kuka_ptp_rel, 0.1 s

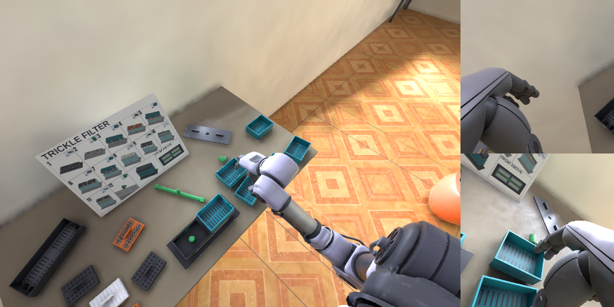R joints -11 15 130 3 -83 18, 397 -337 902, -1 -2 -100, 98 -18 -1, 95, tips 15 -8 124, 26 102 125, 5 102 125, -11 40 66, -27 37 59. L joints 9 26 129 0 -86 23, 503 406 1070, 29 21 -93, -91 -25 -34, 96, tips 15 12 123, 26 -105 124, 5 -106 125, -16 -106 122, -40 -102 103. Torso joints 477. Base. Head -46 57. Camera 209 -51 1577, 38 -39 -84, -72 -70 0

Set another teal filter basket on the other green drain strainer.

R: PTP_REL {A1 -0.08, A2 0.13, A3 0.04, A4 0.07, A5 0.02, A6 0.09}
R: GRIP(95.0)
L: PTP_REL {A1 -0.04, A2 -0.07, A3 0.05, A4 -0.05, A5 -0.03, A6 -0.02}
SET_base({forward 0.5, left -1.8, turn_left -0.12})
